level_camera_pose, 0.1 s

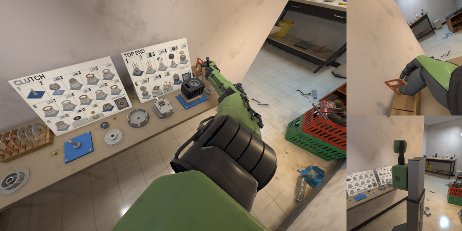R 228 484 823, -46 38 80, 88 6 48, 19, tips 15 30 124, 24 64 126, 6 64 125, -10 40 66. Base. Head -49 54. Camera 577, 0 81 58, 100 0 0
R557621456454538580588506548019t500500500i500500500m500500500r500500500 B500500500 E500500

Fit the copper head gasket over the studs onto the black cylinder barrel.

R557620456454538580588506548018
